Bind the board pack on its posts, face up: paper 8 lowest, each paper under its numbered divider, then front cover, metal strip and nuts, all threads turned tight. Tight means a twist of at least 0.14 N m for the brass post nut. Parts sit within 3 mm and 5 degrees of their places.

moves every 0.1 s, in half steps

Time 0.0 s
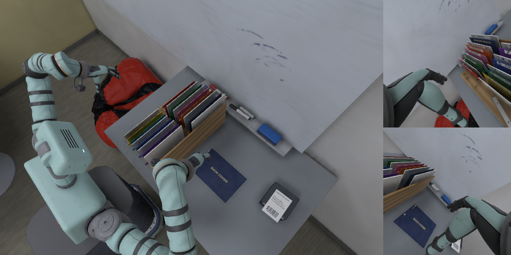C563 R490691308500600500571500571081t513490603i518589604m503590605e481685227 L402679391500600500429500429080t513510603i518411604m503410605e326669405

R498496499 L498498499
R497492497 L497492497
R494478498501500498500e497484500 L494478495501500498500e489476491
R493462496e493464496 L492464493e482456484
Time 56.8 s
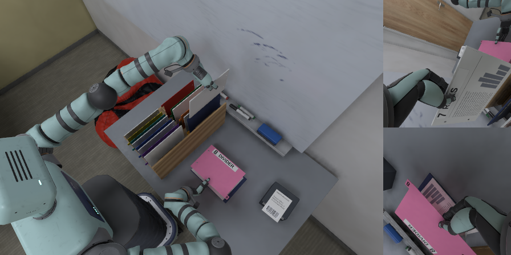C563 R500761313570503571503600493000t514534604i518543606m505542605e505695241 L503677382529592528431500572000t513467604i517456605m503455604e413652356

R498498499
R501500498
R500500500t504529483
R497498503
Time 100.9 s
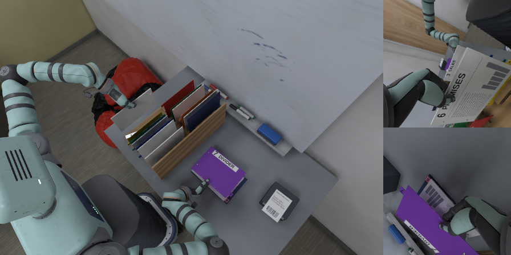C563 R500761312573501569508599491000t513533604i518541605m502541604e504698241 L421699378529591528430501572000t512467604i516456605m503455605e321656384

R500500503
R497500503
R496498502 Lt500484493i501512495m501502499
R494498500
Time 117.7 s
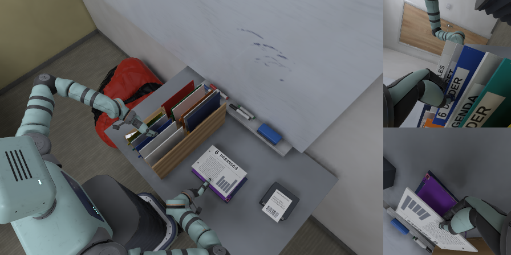C563 R501758312569494572502600506000t512533604i518543606m504545605e506695236 L439732359551586506435534568000t512466604i517457604m503455605e336678390

R498500499501496498500 L502464494514500515500e530442505
R500502497 L504440493521500521500e526434504
R500504497 L502420491527500527500e535430499
R500502497 L502402494526500525500
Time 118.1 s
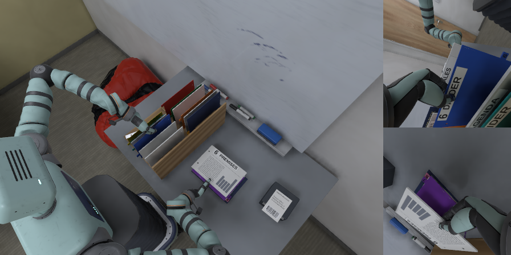C563 R501759312567494574503600506000t512533604i518543606m504545605e506695236 L440722359540590517432517571000t513466604i517457604m504456605e342663391

R500500497 L501390496518500519500
R498500499 L498386496511500509500
R497500500 L497390497505500504500
R497500500 L498412499
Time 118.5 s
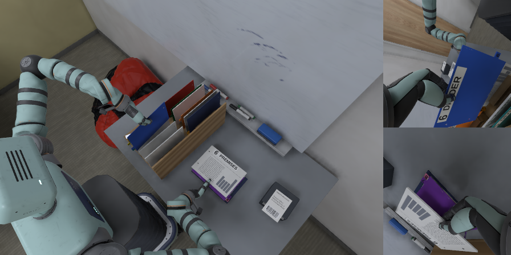C563 R501760312567494574503600506000t512533604i518543606m504545605e506696236 L440696358529591528431500572000t513467604i517457604m504457605e344649388

R497500500 L498438499
R497500497 L500466500
R498500496
R501500496
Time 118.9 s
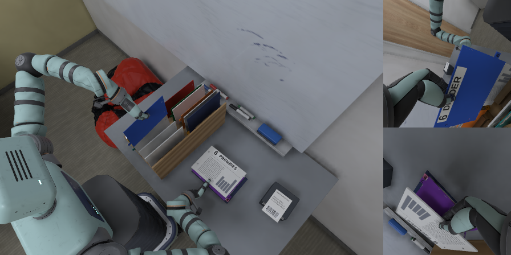C563 R501761312567494574503600506000t512533604i518543606m504545605e506696236 L440688359529592528431500572000t513467604i517457604m504457605e344646387

R501500498
R500500500
R499500502
R497500500 Lt500486494i500507497
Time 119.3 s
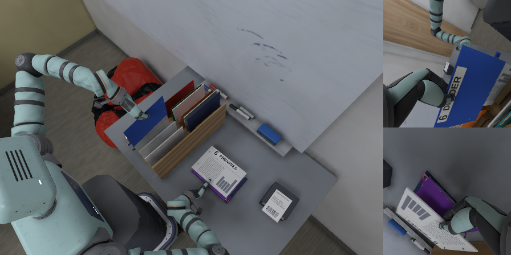C563 R501762312567494574503600506000t512533604i518543606m504545604e505697236 L440688359529592528431500572000t513467604i517457604m504457605e343646387

R497500497
hold
hold
hold
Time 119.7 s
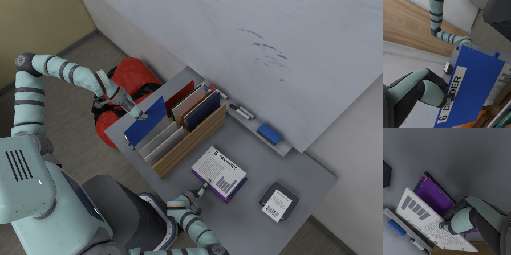C563 R501762312567494574503600506000t512533604i518543606m504545604e505697236 L440688359529592528431500572000t513466604i517456604m504457605e343646387

R498500499 L514478493497494497500
R500506497 L533456486492486493500
R498506499 L554434481489480491500e545468491
L569416476486474488500e556456485
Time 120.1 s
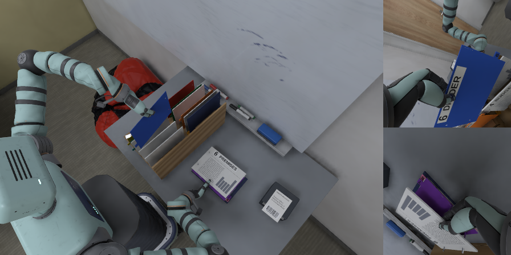C563 R501764312567494574503600506000t512533604i518543606m504545605e505698236 L447680356530592526424506565000t513466604i517456604m504457605e349642386

R498500499498500499500 L575408472486470485500
R498502496496500499500 L578408472488470484500
R497506497477502499500e502486528 L580408472487468481500
R497510500456502499500 L580410472487468481500
